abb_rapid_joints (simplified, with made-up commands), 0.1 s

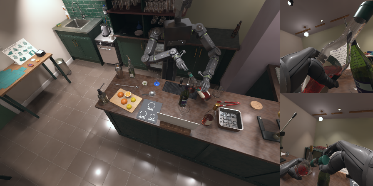R joints 55 28 -58 120 1 -70 94, 573 6 337, 56 54 -63, 82 -25 52, 26, tips 13 18 104, 21 56 105, 5 57 105, -9 36 47, -18 35 43. L joints 47 35 -53 79 6 -5 75, 701 120 206, 55 -60 -58, -73 -1 -68, 70, tips 14 5 104, 17 -83 106, 3 -73 107, -12 -74 103, -23 -79 90. Torso joints 924. Base. Camera 1430 -316 1141, -61 -8 -79, 0 99 -10
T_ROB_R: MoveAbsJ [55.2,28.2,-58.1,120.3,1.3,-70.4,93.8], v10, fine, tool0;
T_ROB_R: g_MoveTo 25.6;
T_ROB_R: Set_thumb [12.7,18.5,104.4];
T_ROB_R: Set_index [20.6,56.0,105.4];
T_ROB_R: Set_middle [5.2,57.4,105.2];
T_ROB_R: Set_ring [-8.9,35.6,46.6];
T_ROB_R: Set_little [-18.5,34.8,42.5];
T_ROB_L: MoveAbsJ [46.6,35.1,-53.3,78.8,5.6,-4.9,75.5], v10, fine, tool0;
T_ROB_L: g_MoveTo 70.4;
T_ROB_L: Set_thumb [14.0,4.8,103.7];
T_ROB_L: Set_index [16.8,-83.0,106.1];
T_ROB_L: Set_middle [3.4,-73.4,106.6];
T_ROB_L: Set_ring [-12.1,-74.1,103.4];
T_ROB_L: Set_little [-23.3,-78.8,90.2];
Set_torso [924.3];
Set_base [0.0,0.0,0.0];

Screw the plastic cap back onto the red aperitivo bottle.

T_ROB_R: MoveAbsJ [55.1,27.3,-58.1,120.3,0.2,-70.9,94.4], v50, fine, tool0;
T_ROB_R: g_MoveTo 11.1;
T_ROB_R: Set_thumb [13.5,30.7,101.4];
T_ROB_R: Set_index [18.8,49.7,103.4];
T_ROB_R: Set_middle [4.9,51.0,103.3];
T_ROB_R: Set_ring [-9.1,35.8,46.3];
T_ROB_R: Set_little [-18.1,34.8,42.5];
T_ROB_L: MoveAbsJ [46.7,35.5,-53.4,79.5,5.6,-5.4,75.5], v30, fine, tool0;
T_ROB_L: g_MoveTo 55.4;
T_ROB_L: Set_thumb [16.4,-53.3,93.7];
T_ROB_L: Set_index [17.3,-55.6,107.3];
T_ROB_L: Set_middle [3.4,-55.1,102.5];
T_ROB_L: Set_ring [-12.2,-70.2,103.4];
T_ROB_L: Set_little [-23.0,-78.9,90.2];
Set_base [0.0,0.1,0.0];
